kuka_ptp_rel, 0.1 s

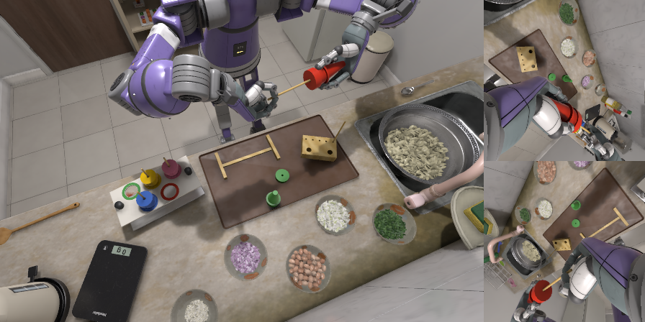R joints 99 42 -47 93 116 -89 131, 468 -50 396, -18 98 -10, 19 -6 -98, 0, tips 17 38 106, 19 53 108, 6 45 63, -10 43 56. L joints 96 55 -45 116 -77 75 -29, 451 71 401, 16 -98 -11, -32 -15 93, 32, tips 15 -23 124, 24 -69 125, 6 -70 125, -10 -43 56. Torso joints 493. Base. Camera 814 -256 855, -42 13 -90, 34 94 -2

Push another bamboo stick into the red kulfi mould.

L: PTP_REL {A1 0.39, A2 -1.17, A3 -0.54, A4 -0.13, A5 -0.91, A6 -0.10, A7 0.90}
L: GRIP(16.4)
